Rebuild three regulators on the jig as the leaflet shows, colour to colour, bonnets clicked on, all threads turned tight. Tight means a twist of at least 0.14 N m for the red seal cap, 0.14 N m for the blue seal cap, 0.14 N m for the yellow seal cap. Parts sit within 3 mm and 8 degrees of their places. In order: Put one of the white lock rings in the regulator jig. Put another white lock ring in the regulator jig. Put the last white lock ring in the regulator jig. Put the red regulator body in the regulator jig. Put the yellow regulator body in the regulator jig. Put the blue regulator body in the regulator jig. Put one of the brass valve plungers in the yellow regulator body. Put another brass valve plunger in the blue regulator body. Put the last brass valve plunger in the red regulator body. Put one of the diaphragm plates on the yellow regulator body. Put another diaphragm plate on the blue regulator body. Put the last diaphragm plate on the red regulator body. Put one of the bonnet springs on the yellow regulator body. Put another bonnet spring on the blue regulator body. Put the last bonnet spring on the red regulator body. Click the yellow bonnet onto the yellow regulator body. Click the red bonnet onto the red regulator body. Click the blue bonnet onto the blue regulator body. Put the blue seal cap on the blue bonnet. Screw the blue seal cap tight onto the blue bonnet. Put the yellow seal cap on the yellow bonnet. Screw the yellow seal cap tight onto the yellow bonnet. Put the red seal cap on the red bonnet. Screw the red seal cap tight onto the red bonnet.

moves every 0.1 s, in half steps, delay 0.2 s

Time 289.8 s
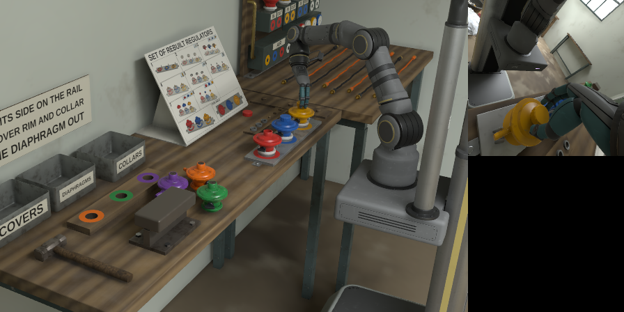C525 R564688762500600500510500400040t512513604i520566606m506566605e604629726

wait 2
Rt500506500i500494500m500496501
hold
Ri500494500m500496500
Rt500505500i500494500m500494500
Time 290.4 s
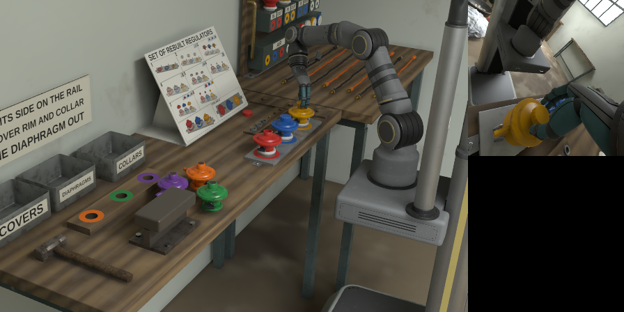C525 R564688762500600500510500400036t512515604i520563606m506564605e604628726

Rt500499500i500494500
Rt501500500i500498500m500499500
Rt501509498i499495498m499497498
Rt501519495i499493497m499494497
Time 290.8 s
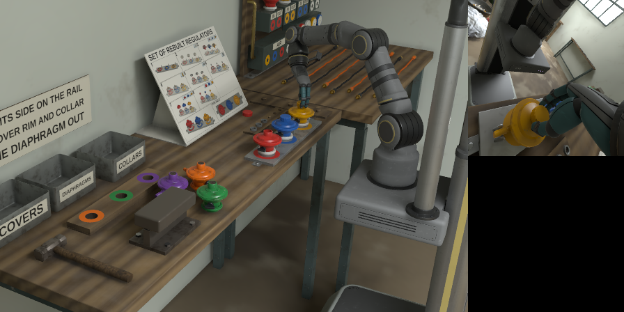C525 R564688761500600500510500400030t513516605i520557606m506559606e604628726

Rt502524493i498489496m499491496
Rt502522494m500491497
R498500501500516500500i498488497m500490497
R498500501500544500500
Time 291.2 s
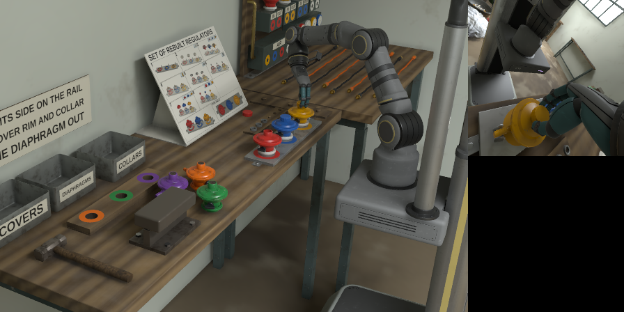C525 R564689762500600500509500400026t513519604i520557605m505559605e604628726

R500500500500578500500
R500500500500608500500
R500500500500624500500
R498500501500632500500
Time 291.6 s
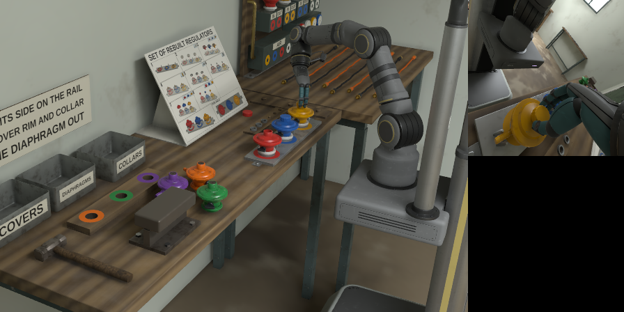C525 R564689762500600500480500402026t512520604i520557605m505559605e608625723

R501500502501634502500
R501500502501634502500
R501500502500634500500
R498502501498632501500
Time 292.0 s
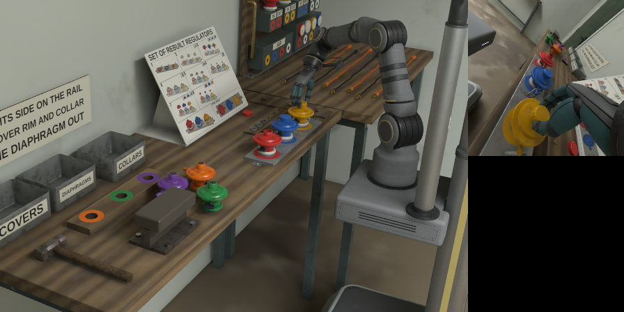C525 R564689761500600500415501447026t512520604i520557605m505559605e617617709

R500502500500630500500
R501502502500626500500
R501500502500622500500
R500500503501614502500e493502429
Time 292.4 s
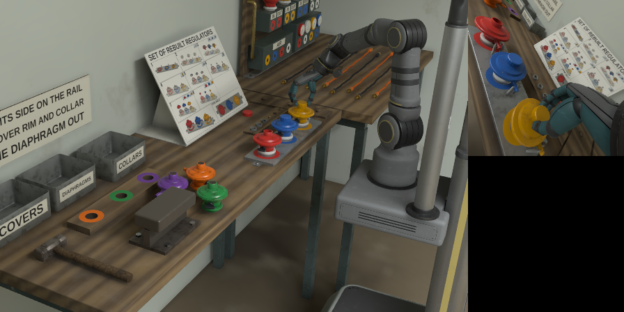C525 R564689761500600500403500525026t512520604i520557605m505559605e625614692

R498500501503608500500e463508428
R498502501502606499500
R497500500499610498500e420520439
R498500501500618500500
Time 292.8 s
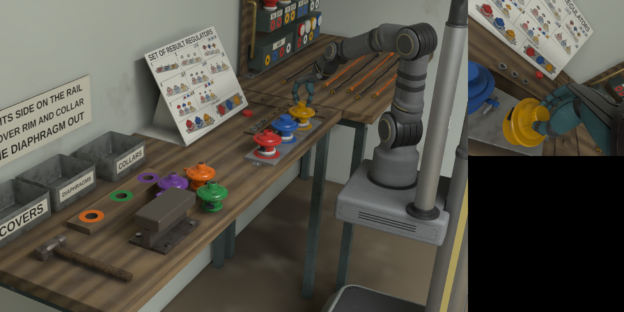C525 R564689762500600500441500581026t512520604i520557605m505559605e621615680

R498500501500626500500e383542456
R498500501500632500500
R498502501500634500500
R498502501500634500500
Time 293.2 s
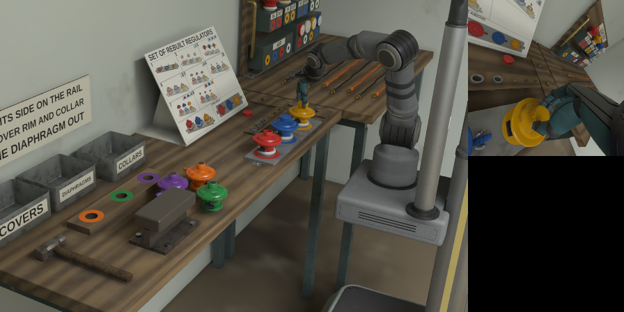C525 R564688762500600500509500600026t512520604i520557605m505559605e602621672

R498502501500634500500
R501502502500634503500
R501502502498634501500
R503502500498626501500e436556593
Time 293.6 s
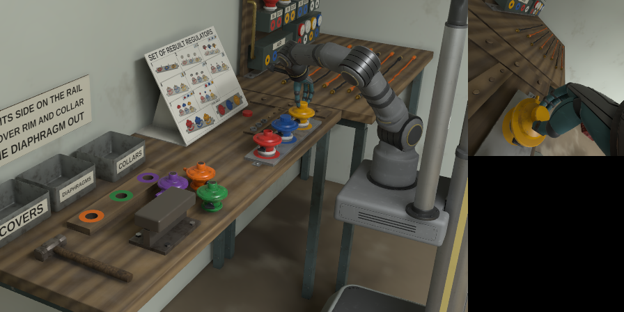C525 R563689762500600500579500561026t512520604i520557605m505559605e580634677

R500502500499610498500
R502500499500582500500
R500500500500548500500
R502500499
